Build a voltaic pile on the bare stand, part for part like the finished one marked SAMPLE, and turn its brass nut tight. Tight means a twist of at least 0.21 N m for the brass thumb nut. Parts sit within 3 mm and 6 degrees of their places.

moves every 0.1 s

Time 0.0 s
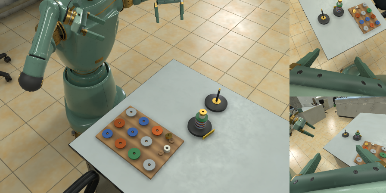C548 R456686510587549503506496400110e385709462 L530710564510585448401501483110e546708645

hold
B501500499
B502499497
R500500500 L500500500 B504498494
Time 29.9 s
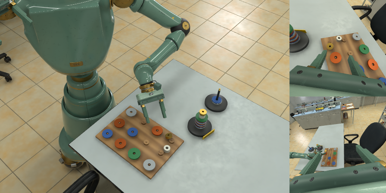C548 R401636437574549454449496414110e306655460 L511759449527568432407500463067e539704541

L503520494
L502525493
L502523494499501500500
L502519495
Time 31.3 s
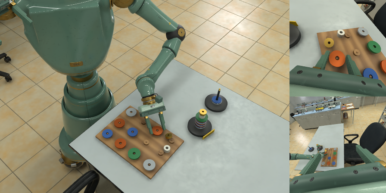C548 R401636437574549454449496414110e306655460 L513773444526568431407500464049e534710539

L500500500500500500490
L500500501500500500490
L500498501500500500490
L500492501
L501484501500499500500
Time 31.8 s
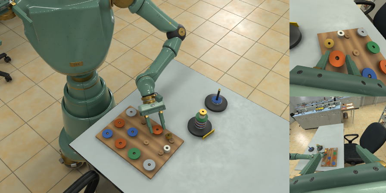C548 R401636437574549454449496414110e306656460 L513771445526568431407499464049e535709539

L509476506500497500500
L519471512500494500500
L531474519500491500500
L541479524500488500500
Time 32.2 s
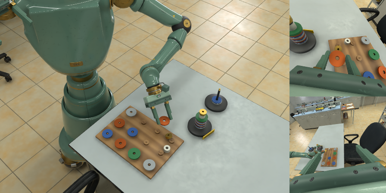C548 R401636437574549454449496414110e306656460 L523761451533568434411499454049e541701543

L545482527500487500500
L545482528500487500500
L545482528501486500500
L545483527501486500500
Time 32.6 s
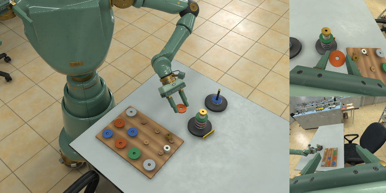C548 R401636437574549454449496414110e306656460 L542753462545568442422499438049e548685549

L545484528500486499500
L545486529500486499500
L545488529500486500500
L547491530501486500500
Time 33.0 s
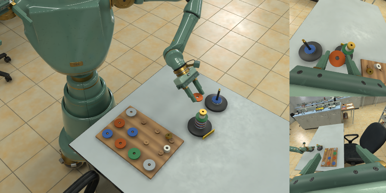C548 R401636437574549454449496414110e305656460 L561748474556568452436499424049e552665551

L547495530501486500500
L546498529500486500500
L542500528500487499500
L537501525501488499500
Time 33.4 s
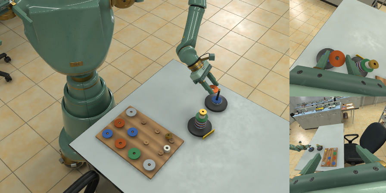C548 R401636437574549454449496414110e305656460 L580747486564568464452499413049e552653550

L528501519501491500500
L518501512500494500500
L508500506
hold
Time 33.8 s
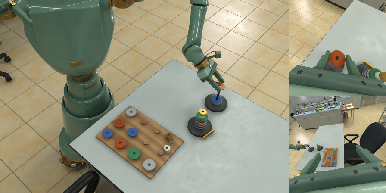C548 R401636437574549454449496414110e306655460 L587748490567568469458500409049e552652549

hold
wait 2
L502503499
L503506497
L502509498
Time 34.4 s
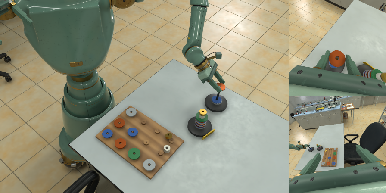C548 R401636437574549454449496414110e306655460 L588749489567568469458500409049e552654550

L501510500
L499513500
L499517500
L499524500
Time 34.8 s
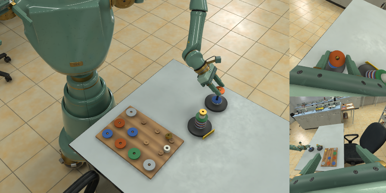C548 R401636437574549454449496414110e306655460 L588755489567568469458500409049e553661551

L500529501
L500527501
L499521500
L499514500
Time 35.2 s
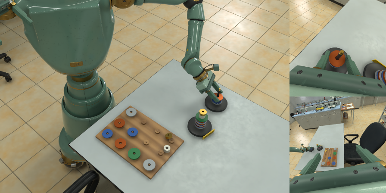C548 R401636437574549454449496414110e306655460 L588766489567568469458500409049e551673552

L500509500
L500505500
hold
hold
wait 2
